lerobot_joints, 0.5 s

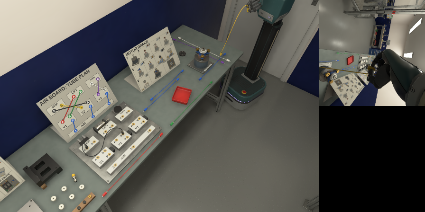R joints 120 17 -75 105 67 -85 8, 505 98 1273, 70 -33 -63, 42 91 0, 2, tips 18 34 106, 18 56 108, 7 45 62, -10 43 56, -22 42 51. Torso joints 655. Base. Camera 1792 926 2100, -36 -50 -79, -81 59 0
{"j1.pos": 120.0, "j2.pos": 16.9, "j3.pos": -75.5, "j4.pos": 104.8, "j5.pos": 67.0, "j6.pos": -85.3, "j7.pos": 8.3, "grip.pos": 2, "thumb_x.pos": 17.9, "thumb_y.pos": 33.9, "thumb_z.pos": 106.4, "index_x.pos": 18.5, "index_y.pos": 56.3, "index_z.pos": 108.0, "middle_x.pos": 6.7, "middle_y.pos": 45.5, "middle_z.pos": 62.4, "ring_x.pos": -9.9, "ring_y.pos": 43.4, "ring_z.pos": 55.6, "little_x.pos": -22.1, "little_y.pos": 41.7, "little_z.pos": 50.9, "t1.pos": 655.1, "forward.pos": 0.0, "left.pos": 0.0, "turn_left.pos": 0.0}

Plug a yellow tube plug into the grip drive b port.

{"j1.pos": 120.0, "j2.pos": 16.9, "j3.pos": -75.4, "j4.pos": 104.8, "j5.pos": 67.0, "j6.pos": -85.3, "j7.pos": 8.3, "grip.pos": 0, "thumb_x.pos": 18.0, "thumb_y.pos": 40.9, "thumb_z.pos": 103.3, "index_x.pos": 19.7, "index_y.pos": 49.3, "index_z.pos": 104.3, "middle_x.pos": 6.7, "middle_y.pos": 45.6, "middle_z.pos": 62.4, "ring_x.pos": -10.0, "ring_y.pos": 43.0, "ring_z.pos": 55.6, "little_x.pos": -21.8, "little_y.pos": 41.8, "little_z.pos": 51.0, "t1.pos": 655.1, "forward.pos": 0.0, "left.pos": 0.0, "turn_left.pos": 0.0}
